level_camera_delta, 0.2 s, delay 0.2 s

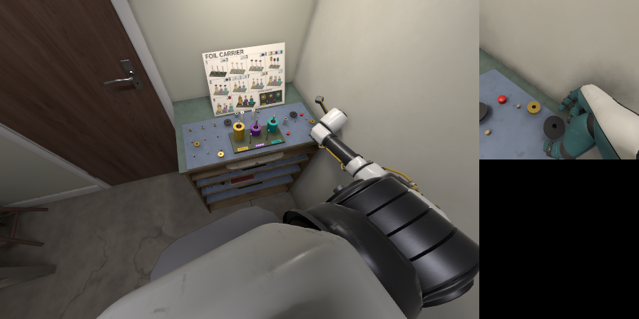R 398 625 570, -19 93 32, 86 0 50, 38, tips 15 10 124, 15 82 125, 7 44 74, -10 40 66, -22 39 59. Base. Camera 672, 0 86 52, 100 0 0

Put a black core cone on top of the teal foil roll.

R500515499500500500490t500505500i500494500m500500499r500501499l501500499 B500500500
